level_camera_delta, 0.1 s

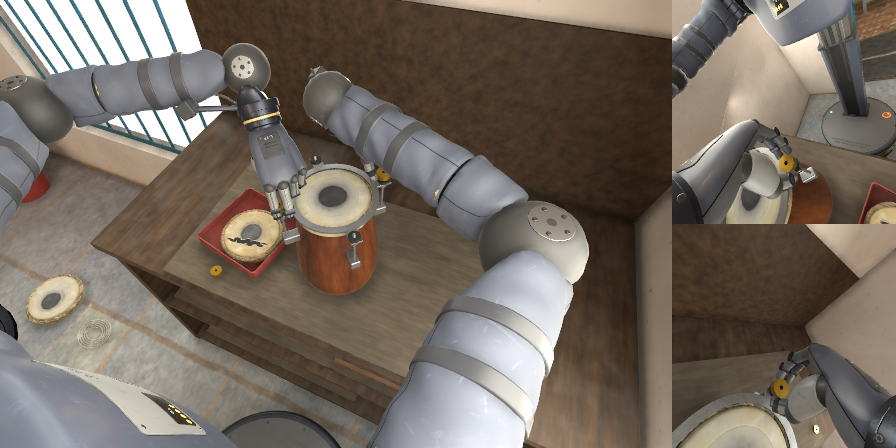R 70 493 487, 0 100 0, 93 0 37, 25, tips 16 26 124, 24 64 125, 6 66 125, -10 42 56, -22 42 51. L -122 492 415, 0 100 0, -38 0 92, 24, tips 16 -27 124, 24 -67 125, 5 -66 125, -11 -42 56, -22 -42 51. Base. Camera 789, -3 80 60, 100 4 0

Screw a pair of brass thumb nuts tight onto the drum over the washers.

R500499499499470500499t499501500i500500500r500501500l500500500 L500500499501471500499t500498500i500501500m500500500r500500500l501501500 B500500500
